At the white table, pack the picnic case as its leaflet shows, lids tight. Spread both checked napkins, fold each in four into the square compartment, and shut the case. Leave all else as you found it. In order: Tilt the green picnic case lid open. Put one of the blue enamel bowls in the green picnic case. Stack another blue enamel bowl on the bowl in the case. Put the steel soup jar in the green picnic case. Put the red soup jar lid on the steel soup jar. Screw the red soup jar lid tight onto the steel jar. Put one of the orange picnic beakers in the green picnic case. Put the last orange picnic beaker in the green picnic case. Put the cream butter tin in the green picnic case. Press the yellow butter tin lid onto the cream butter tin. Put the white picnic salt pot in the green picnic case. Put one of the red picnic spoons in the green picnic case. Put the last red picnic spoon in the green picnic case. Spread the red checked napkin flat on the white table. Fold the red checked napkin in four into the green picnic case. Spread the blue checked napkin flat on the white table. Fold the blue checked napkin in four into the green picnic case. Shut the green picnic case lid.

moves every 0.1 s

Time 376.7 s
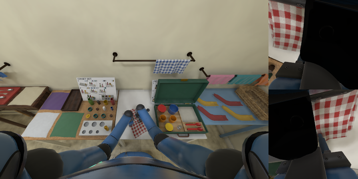C551 R512741344500600500451500587036e540651267 L487741329500600499548499412036e454656254 E500550

R496494507504500501500 L500504498
R496492508 L500504498
R496492508
L500502498
hold
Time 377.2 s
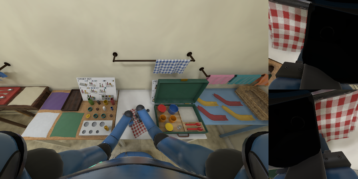C551 R512742344500600500451500587036e540651268 L487742329500600500548500412036e454656255 E500550

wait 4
R496491509
R496492509
hold
hold
R495491511505500502494 L500502498500500500494
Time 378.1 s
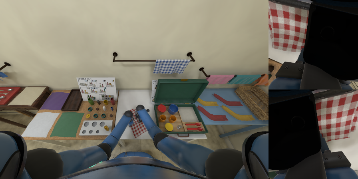C551 R512743343500600500451500587036e540651269 L487742330500600500548500412036e454656255 E500550

R495491511
hold
hold
hold
R495491512
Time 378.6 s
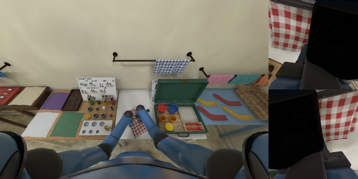C551 R512743343500600500452500587030e540651269 L487742330500600500548500412036e454656255 E500550

hold
hold
R495491512505500502495 L500502498500500500495
hold
hold
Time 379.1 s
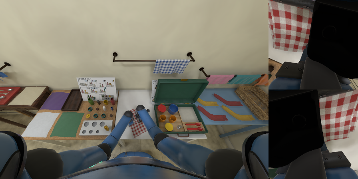C551 R512743343500600500452500587030e540651268 L487742330500600500548500412026e454656255 E500550

hold
hold
hold
R494491513505499501494 L500502498500500500495
hold
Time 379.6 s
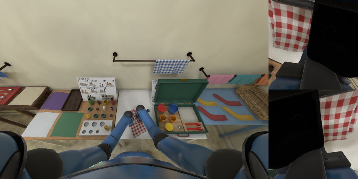C551 R512743343500600499451501587021e540651269 L487742330500600500548500412026e454656255 E500550

hold
hold
hold
hold
R494491516506500502494 L501502499499500501494
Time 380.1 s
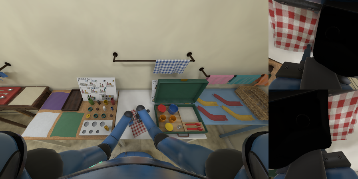C551 R513743342500600498451502587021e540651269 L487743330500600500548500412015e454656256 E500550

hold
hold
R497494510503500501504 L501501501
hold
R490494540504499502500
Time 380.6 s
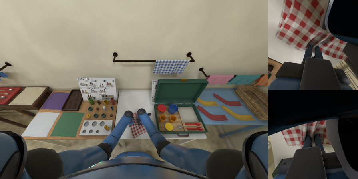C551 R515743334501600497452503587017e544655261 L487743330500600500548500412015e454656257 E500550

hold
hold
R490494543504500502500
hold
R499501502499500500500 L500501500
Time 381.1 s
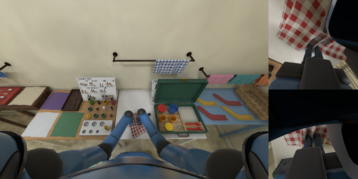C551 R515743333501600496451504587016e543655259 L487742330500600500548500412015e454656256 E500550

hold
hold
hold
R501501500500500500500
R501502502
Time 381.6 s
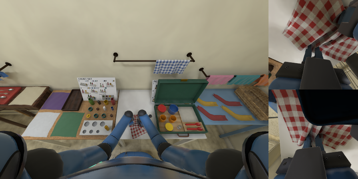C551 R519743326504599490452511587018e545656258 L487743330500600500548500412015e455656257 E500550

R496502513
hold
R493503521
hold
hold
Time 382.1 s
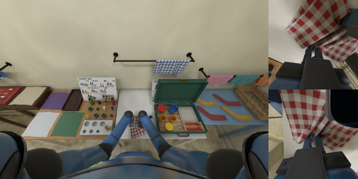C551 R520743325505599489452512587018e546656257 L487743331500600500548500412015e455656258 E500550

hold
R502503502499500500500
hold
hold
R502502503500500501500
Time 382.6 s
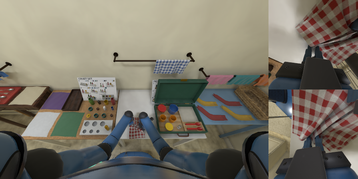C551 R523742317507598483452519586017e548657253 L487743331500600500548500412015e455656258 E500550

hold
hold
hold
hold
hold
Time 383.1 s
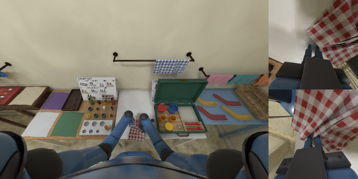C551 R524742313508598480452522585013e549657250 L487742330500600500548500412015e455656257 E500550

hold
hold
hold
hold
hold
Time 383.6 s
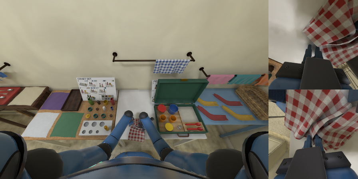C551 R522742317506598483452517586015e547657250 L486742329500600499548500412015e454656255 E500550

R498503501500500500500
hold
hold
hold
hold
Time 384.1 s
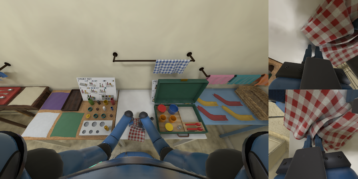C551 R521742318506598484452517586016e547657251 L487742329500600500548500412015e454656255 E500550

hold
hold
hold
R500501498504500500503 L500498498501501500525
R499499498507500501508 L500494498
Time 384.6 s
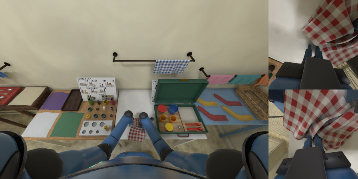C551 R521742317506599487452514587016e547657249 L487741329500600500548500412015e454656254 E500550

R498499497508500502500 L500490498500503499500
R497499497508501503500 L499488498500506499500
R495500495507501504500 L498487498500510500500
R494501494506502503500 L498487498500512501500
R493503493 L498489498500513500500
